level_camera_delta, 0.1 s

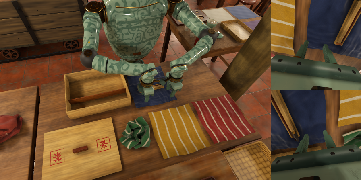R 76 760 526, 0 100 -1, 28 -1 -96, 45. L 226 755 561, 0 100 0, -28 0 96, 46. Base. Camera 813, 2 80 60, 100 -3 0

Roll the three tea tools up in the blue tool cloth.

R499509491500500500500 L493515495499500500500 B500500500
